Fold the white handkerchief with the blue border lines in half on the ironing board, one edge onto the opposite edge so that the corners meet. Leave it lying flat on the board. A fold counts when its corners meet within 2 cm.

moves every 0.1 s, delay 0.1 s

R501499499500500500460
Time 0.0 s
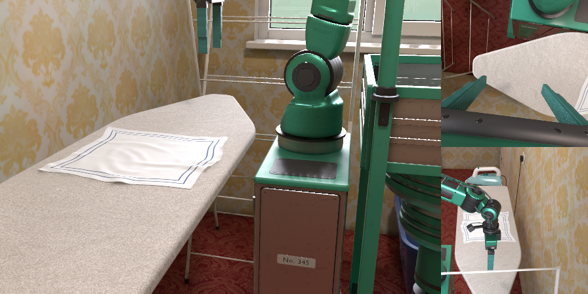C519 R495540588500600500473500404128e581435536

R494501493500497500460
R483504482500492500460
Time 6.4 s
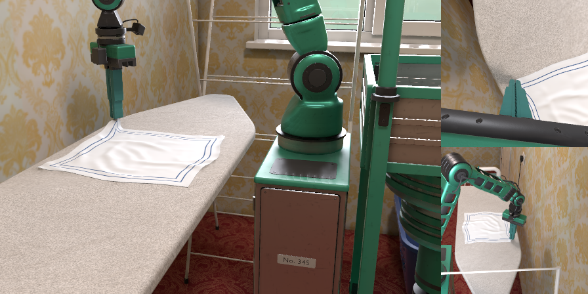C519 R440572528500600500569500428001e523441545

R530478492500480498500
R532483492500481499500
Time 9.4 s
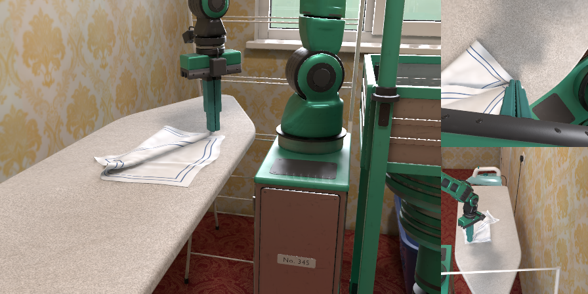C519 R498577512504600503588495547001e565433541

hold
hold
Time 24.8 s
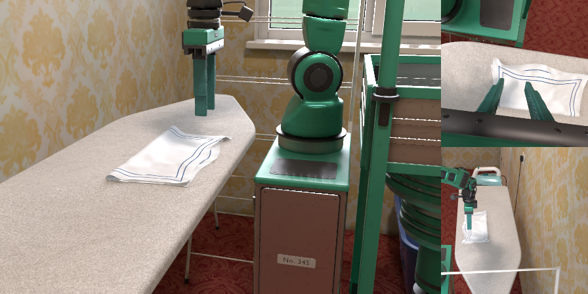C519 R493563497500600500473500404048e570434538

R505532511
R504530507
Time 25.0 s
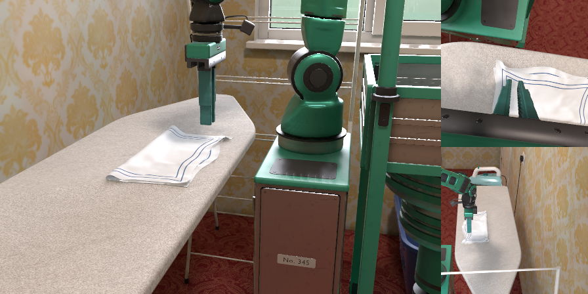C519 R494570500500600500473500404014e567434539

R502523503
R502513500
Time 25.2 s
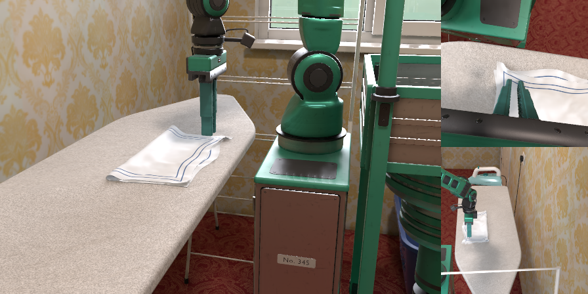C519 R495576501500600500473500404014e562434539

hold
hold
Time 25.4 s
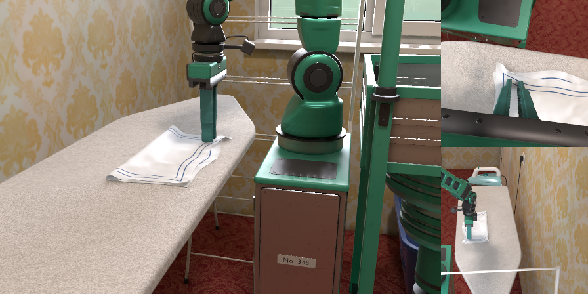C519 R495579501500600500473500404014e559434539

hold
R501499500
R501501500
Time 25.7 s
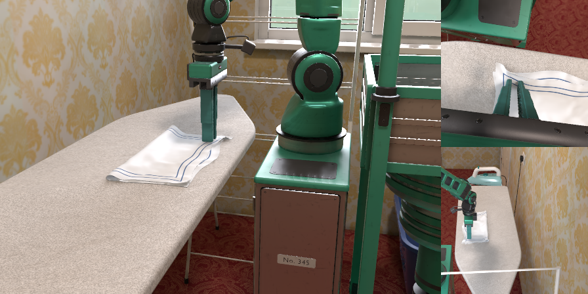C519 R495579501500600500473500404014e559434539

R501504500
R501505499
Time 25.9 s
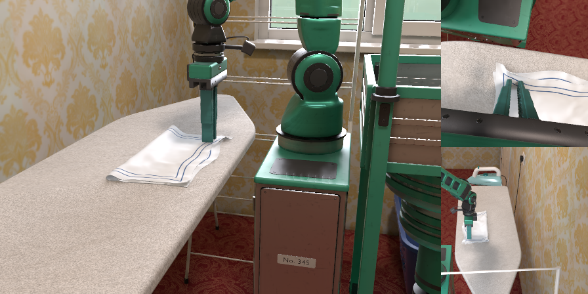C519 R495579501500600500473500404014e558434539

R501505499
R501499500
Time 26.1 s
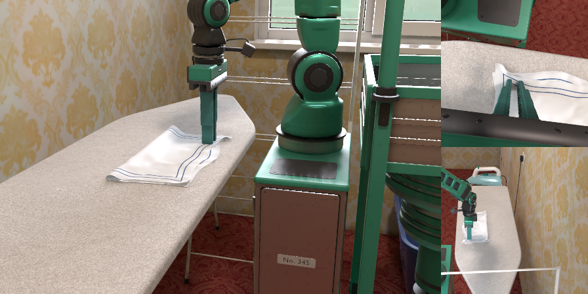C519 R495580501500600500473500404014e557434539

hold
hold
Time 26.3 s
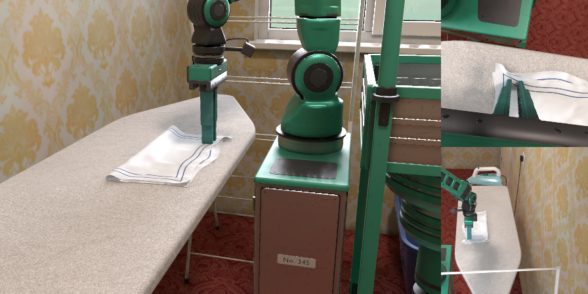C519 R495580501500600500473500404014e557434539

R501500499
hold
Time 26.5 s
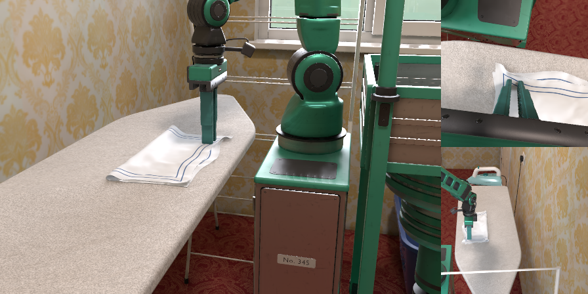C519 R495580501500600500473500404014e557434539

hold
R496500501
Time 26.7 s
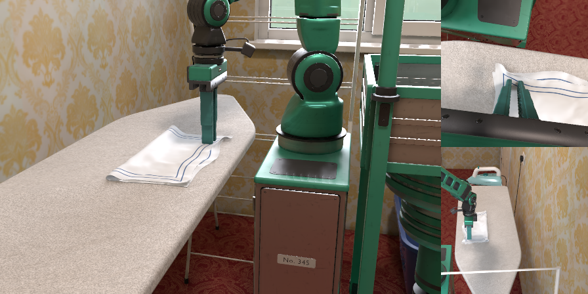C519 R495580501500600500473500404014e557434539

R492500502
R489500504
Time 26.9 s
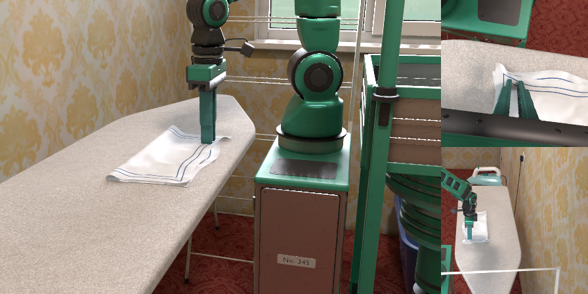C519 R494580501500600500473500404014e557434539

R490499504
R493499502
